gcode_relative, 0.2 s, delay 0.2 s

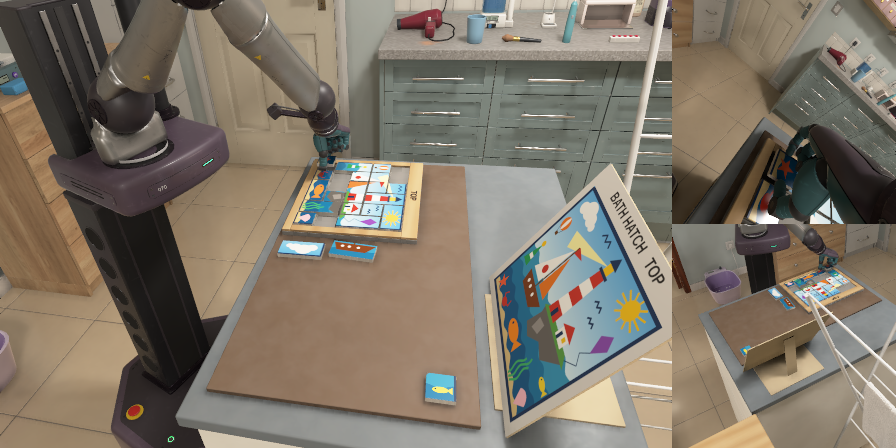R 279 342 32, 0 0 -100, -38 92 0, 22, tips 17 21 106, 17 72 108, 7 44 63, -10 42 56, -22 42 51. Camera 883 -477 579, -48 66 -58, 83 55 -5

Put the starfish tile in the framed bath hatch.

G91 G1 X0.0 Y0.0 Z0.0 A0.0 B0.0 C0.0 S7.4
